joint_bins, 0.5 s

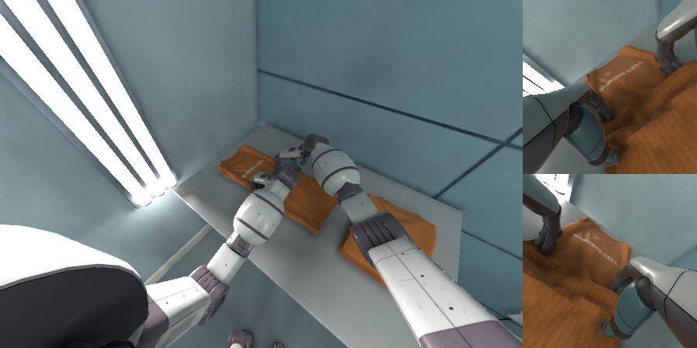R joints 59 4 -43 51 59 -61 -47, 810 93 23, 1 0 -100, 36 93 1, 61, tips 21 22 153, 30 101 155, 6 105 154. L joints 24 1 -19 98 -33 -104 74, 628 164 23, 0 0 -100, -41 -91 0, 63, tips 22 -19 154, 30 -99 155, 6 -106 154. Torso joints 550. Base. Head 17 49. Camera 126 23 747, 63 20 -75, 30 -96 0

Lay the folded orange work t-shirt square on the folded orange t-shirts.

128 128 128 128 128 128 128 178 128 111 128 128 137 128 128 132 128 128 128 128 129 128 128 128 177 128 142 128 128 117 128 128 125 128 128 128 128 128 128 128
